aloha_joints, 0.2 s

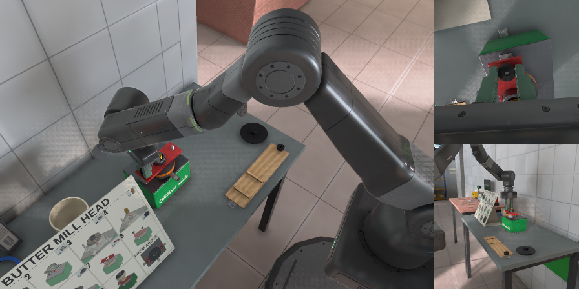R joints -19 59 62 0 59 126, 676 144 145, 0 0 -100, 96 -29 0, 23. Torso joints 412. Base. Camera 284 481 868, 29 -55 -78, -87 -50 3
[-0.334, 1.024, 1.077, -0.003, 1.037, 2.205, 0.21, 0.412, 0.000, 0.000, 0.000]

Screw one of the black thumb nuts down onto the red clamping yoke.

[-0.334, 1.025, 1.075, -0.004, 1.040, 2.406, 0.35, 0.412, 0.000, 0.000, 0.000]
